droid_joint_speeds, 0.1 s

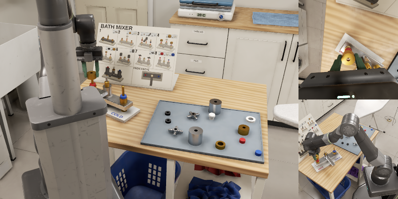R joints 17 43 75 0 62 6, 569 -225 138, -1 0 -100, -39 -92 0, 40. Torso joints 481. Base. Camera -660 67 737, 78 -36 -51, -42 -91 0

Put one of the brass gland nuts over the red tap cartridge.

[0.00, 0.05, 0.02, 0.00, -0.07, 0.00, 0.73, 0.000, 0.000, 0.000, 0.00]
